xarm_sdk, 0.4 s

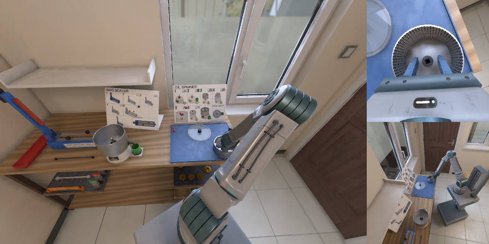R 331 -404 852, 32 -33 -89, -72 -69 0, 50. Base. Head -31 43. Camera -5 106 1587, 63 -38 -68, -51 -86 0
arm.set_servo_cartesian([330.8, -403.6, 852.1, -179.8, -27.0, -46.2])
arm.set_gripper_position(386)
base.move(0.0, 0.0, 0.0)
head.move(-30.8, 42.6)

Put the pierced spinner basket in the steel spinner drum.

arm.set_servo_cartesian([330.8, -403.4, 852.1, -179.8, -27.1, -46.3])
arm.set_gripper_position(108)
base.move(-0.1, 0.0, 0.0)
